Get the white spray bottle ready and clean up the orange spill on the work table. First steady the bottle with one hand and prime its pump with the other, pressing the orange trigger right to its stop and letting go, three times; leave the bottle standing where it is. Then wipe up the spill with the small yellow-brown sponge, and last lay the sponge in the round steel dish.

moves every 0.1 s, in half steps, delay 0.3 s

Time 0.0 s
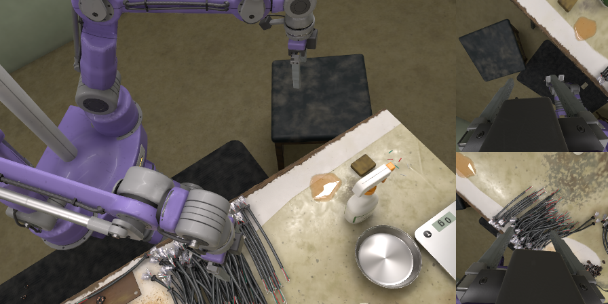C560 R468692294500600500473500404080e371607325 L514696414500600500473500404080e412614414

hold
R508504503500498496500 L503502492498502496500
R519510509502494490500 L510504478493506490500
R536518516503488483500 L517506461488512483500
R549524521503484477500 L524508447483516477500
R556528527503480472500 L529508438479518474500
R558528526504480470500 L530508436479518472500
R558526526506480469500 L527508435479518472500
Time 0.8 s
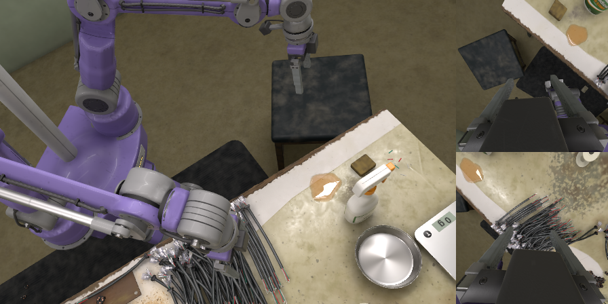C560 R473695297509600502479504402080e371607325 L517697409508599494467497406080e410613413

R559526528504480470500 L527508435479518472500
R559526528504480470500 L528508436479518472500
R559526528504480470500 L528506436479520472500
R556526527505480472500 L527506435479520472500
R557526529505480472500 L525506436479518472500
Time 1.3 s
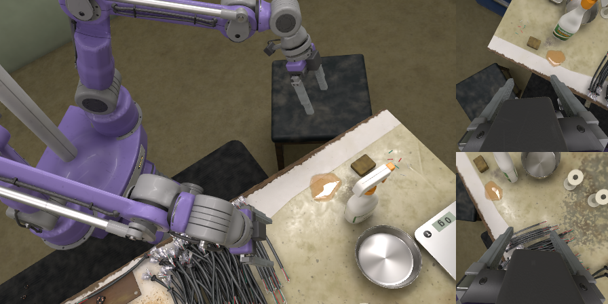C560 R489703304534593509500509400080e374608324 L524699391529591472450489414080e407612413

R557526529504480470500 L525506436479518472500
R557526529504480470500 L526504437479518472500
R556524527505482472500 L525504436479518472500
R556524527506482471500 L524504436479520472500
R555524528506480469500 L524504436479520472500
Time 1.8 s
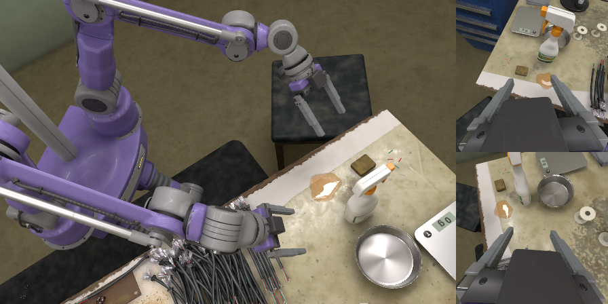C560 R505710311556580520521510403080e381611322 L531701374544574449433489427080e409613412

R555524528504480470500 L524504438479518472500
R553522529503480472500 L523504439479518472500
R551522529503480472500 L519504441479518474500
R541518523503484477500 L515502451484514479500
R528514513504490485500 L511502466489510485500
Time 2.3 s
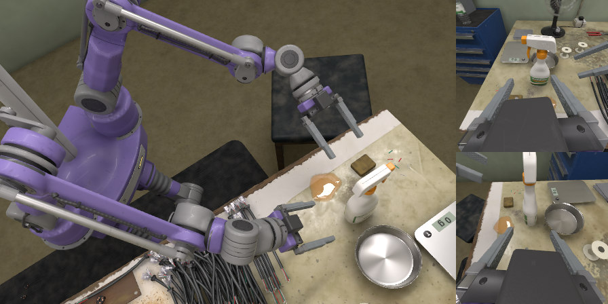C560 R520716319570562534540505409080e394619319 L537702357549550428419494441080e419618410

R514506507503494492500 L505500482494506492500
R503502503
R499500503499500498500
hold
R500500500
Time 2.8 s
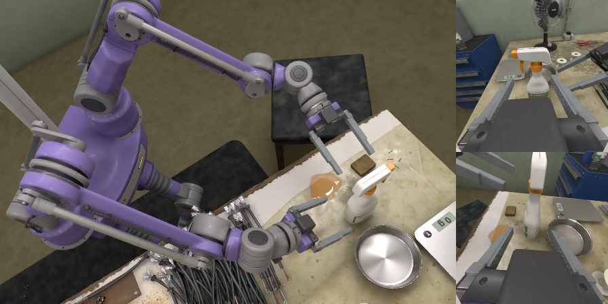C560 R528720323575550544550500414080e404627316 L541702347547534419413501450080e427625408

R511506504 L507504490
R526516514 L515512475498500501500
R545528526 L526520460
R558538535501500502492 L533524447
R560540534 L532522446
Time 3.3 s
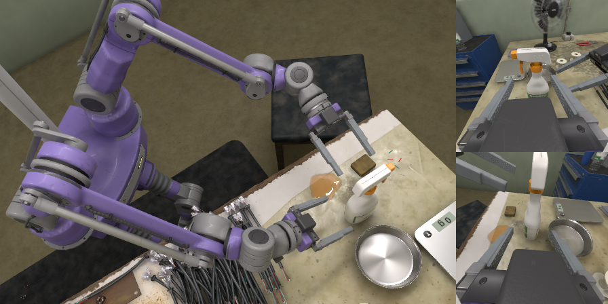C560 R529721324575550543550500413080e405628316 L541703346547534419413500450080e428626408

R550534528500500500490 L524520452
R535522519 L515514465
R522514514 L509508476
R510508508 L505504487
R503504503 L502502495
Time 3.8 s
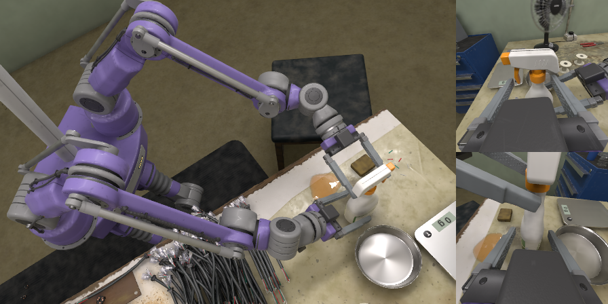C560 R543730332575550544550500413070e415638318 L548709333547534418413500450080e434633403

hold
R500500500500502500474
hold
R500500500500500500500
hold
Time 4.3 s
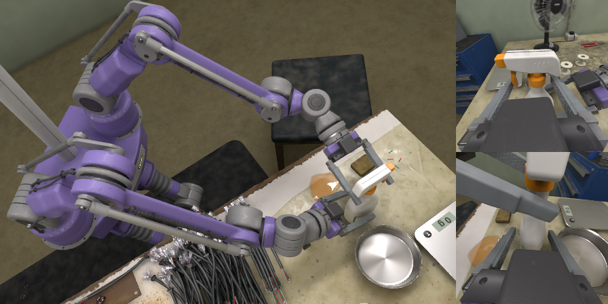C560 R545731333575550543550500413070e417641319 L549709331547534419413500450080e436635401

hold
hold
hold
R500500500500500500490
hold
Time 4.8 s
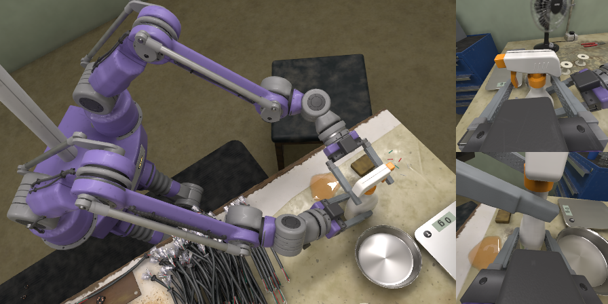C560 R545731333575550543550500413050e417641319 L549709331547534419413500450080e436635401

hold
hold
hold
L500500500500500500460
L500500500500500500460
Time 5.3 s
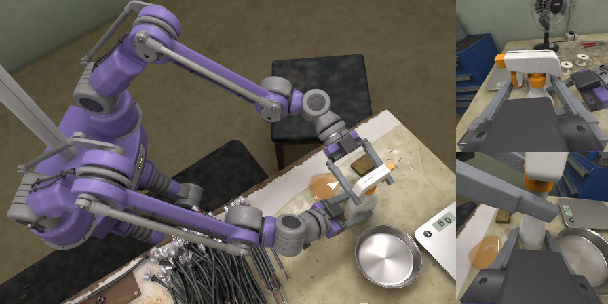C560 R545731333575550543550500413050e417641319 L549709331547534419413500450080e436635401

L500500500500500500460
L499500498500502500470
hold
L503500503
hold
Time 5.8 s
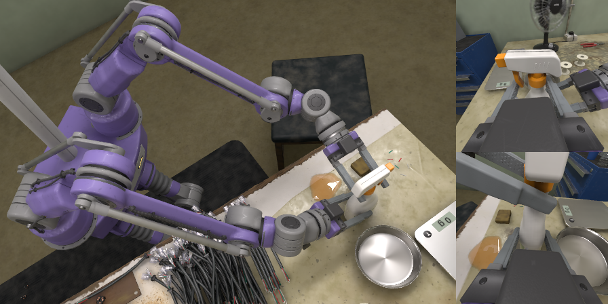C560 R545731333575550543550501413050e417641319 L549709330547534418413499450050e436635401

hold
L503500501502500499531
hold
hold
hold
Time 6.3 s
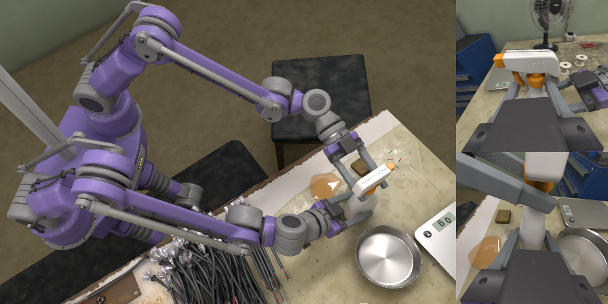C560 R545731333575550543549501413050e417641319 L549709330546534418413499451049e436635401

L500500500
hold
L500500500500498500460
L500500500500498500460
L500500500500500500460
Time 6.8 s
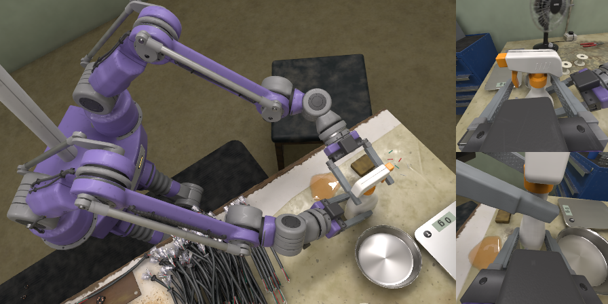C560 R545731333575550543550500413050e417641319 L549709331546534418413499451080e436635401

L500500500500502500471
L503500503
hold
hold
hold
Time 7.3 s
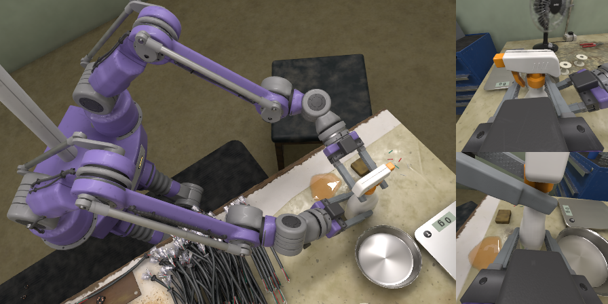C560 R545731333575550543549501413050e417641319 L549709330546534418413498451049e436635401

L503500503501498497531
hold
hold
hold
hold
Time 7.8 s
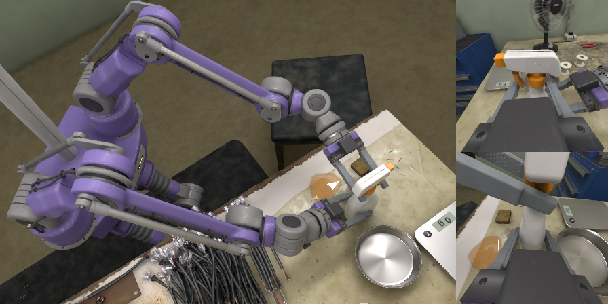C560 R545731333575550543550500413050e417641319 L549709331547534418414499450061e436635401

hold
L500500500500500500460
L500500500500500500460
L500500500500500500460
L500500500500500500463
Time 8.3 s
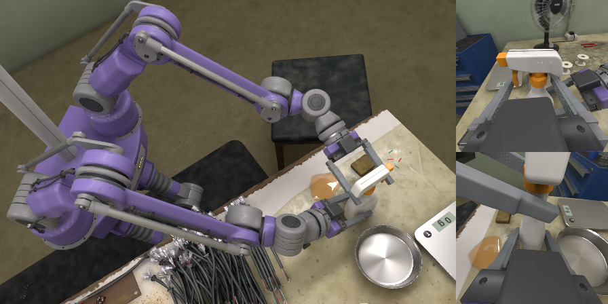C560 R545731333575550543550500413050e417641319 L549709331547534418413500450080e436635401

hold
L504500505502500499500
hold
hold
hold
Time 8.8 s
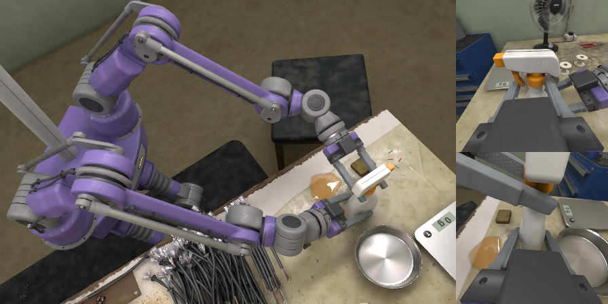C560 R545731333575550543550501413050e417641319 L549710330546534418413499450049e436635401

hold
L503500503501500497531
hold
hold
L499500498502500499500
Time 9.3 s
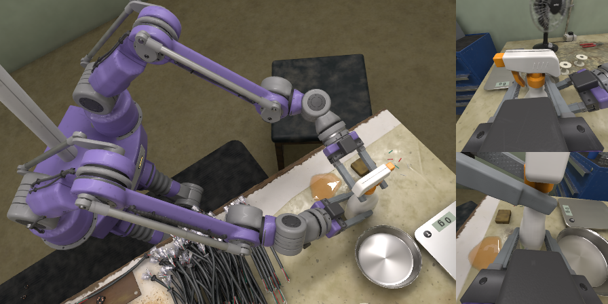C560 R545731333575550543549500413050e417641319 L549710330546534418413498451049e436635401

hold
hold
R500500500500500500530
L502498504
L500496513
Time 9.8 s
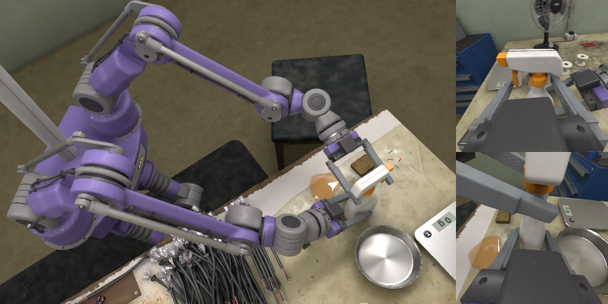C560 R545731333575550543550500413050e417641319 L549709331547534418413500450080e436635401

L490488531
R500500500 L480486549
L477494565504498505500
L479514574510498508500
L494544578518498511500
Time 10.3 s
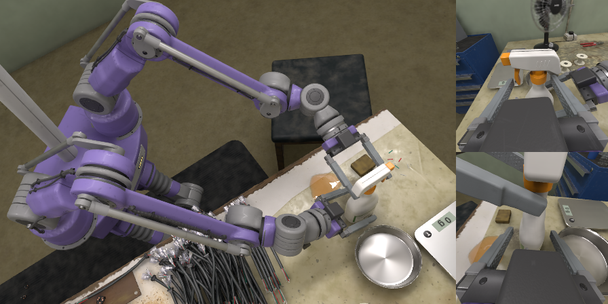C560 R545731333575550543550500413080e417641319 L548708335547534418413500450080e435634402

R497500499 L507568578525496515500
R488494492 L514580577527496516500
R475484485 L514580577528494518496
R461472476 L512576574527494516500
R449468471 L509568568525496515500
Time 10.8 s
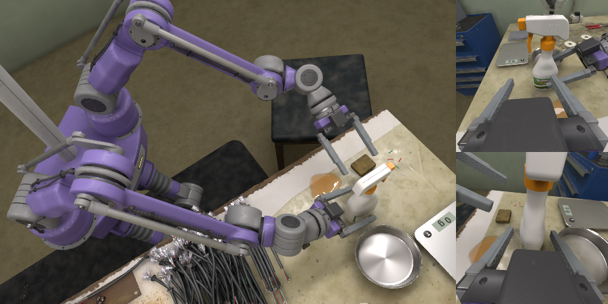C560 R545731333575550543550500413080e417641319 L546718355545550426415499448080e433631408

R435470464 L508550551518498511500
R425478462 L504532533512498508500
R417486459 L501516513
R415490458 L499504503
R416492457
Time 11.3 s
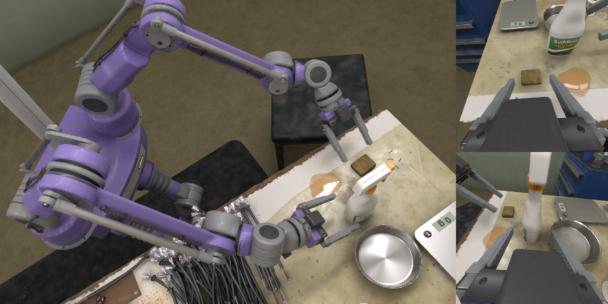C560 R531724326575550543549500413080e409632317 L549735372540569439417499445076e439637412

R423494463
R444496473
R466496483
R486498493
hold
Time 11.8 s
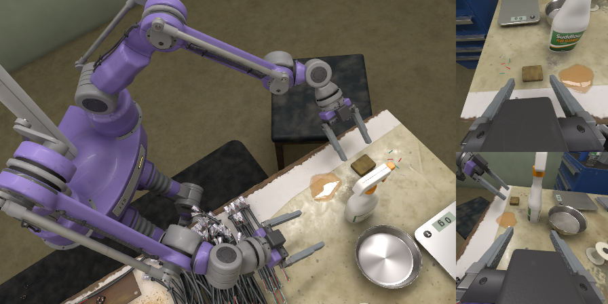C560 R510721315575550543549500413080e398622314 L549736373539570441417500444076e439637412

R500502500
hold
L502502499
L506510493501500502500
L510518484
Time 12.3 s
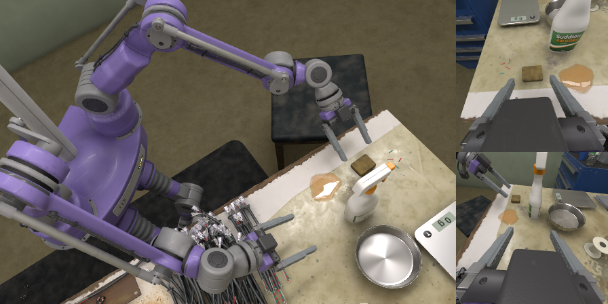C560 R507721314575550543550500413080e396621313 L549736373539570441417500444076e439637412

L514526478502502499500
L518530476
L516528477
L513522481
L508514488
